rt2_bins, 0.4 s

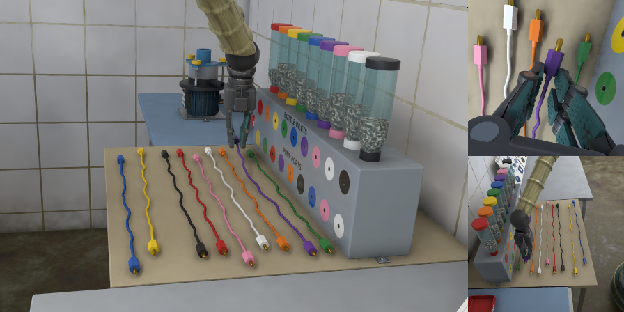R 853 -430 66, 5 5 -100, 73 -69 0, 17. Base. Camera -252 -1354 503, 73 61 -32, 66 -75 5

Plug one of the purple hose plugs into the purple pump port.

0 97 112 137 128 129 74 238 128 128 128
